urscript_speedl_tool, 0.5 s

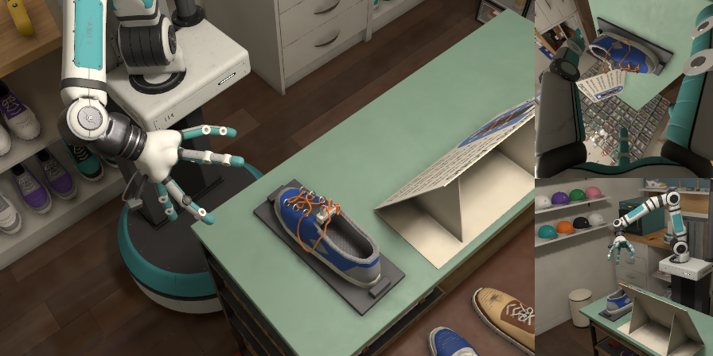R -178 865 624, 74 67 -1, 2 0 100, 158, tips 0 -90 146, 113 -37 129, 53 73 146, -53 73 146, -113 -37 129. Base. Camera 1114, -7 81 58, 100 8 0

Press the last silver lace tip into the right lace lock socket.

halt
